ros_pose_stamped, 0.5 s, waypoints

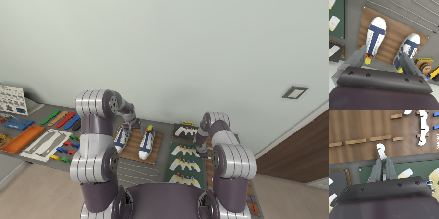R 378 -299 62, -6 -42 -91, -99 12 1, 14. L 455 214 251, 0 0 -100, 0 100 0, 94. Base. Camera 26 2 884, 72 2 -69, 2 -100 0
right_pose: {position: {x: 0.3779, y: -0.2995, z: 0.0621}, orientation: {x: 0.647, y: -0.731, z: 0.142, w: 0.165}}
right_gripper: {position: 0.0142}
left_pose: {position: {x: 0.4550, y: 0.2143, z: 0.2505}, orientation: {x: 0.000, y: -1.000, z: 0.000, w: 0.001}}
left_gripper: {position: 0.0940}
base: {forward: 0.0000, left: 0.0000, turn_left: 0.000}

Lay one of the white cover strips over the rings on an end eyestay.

right_pose: {position: {x: 0.4427, y: -0.2038, z: 0.0478}, orientation: {x: 0.648, y: -0.731, z: 0.140, w: 0.162}}
right_gripper: {position: 0.0126}
left_pose: {position: {x: 0.4549, y: 0.2147, z: 0.2505}, orientation: {x: 0.000, y: -1.000, z: 0.000, w: 0.000}}
base: {forward: 0.0000, left: 0.0001, turn_left: 0.000}
